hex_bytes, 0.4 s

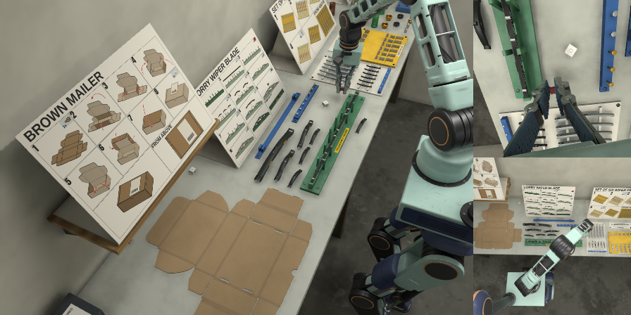R 328 1018 1280, -1 100 0, -95 -1 32, 12. Base. Camera 1926, -5 73 68, 100 7 0

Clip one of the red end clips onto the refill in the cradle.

80A5A279981281699CFFF800800800
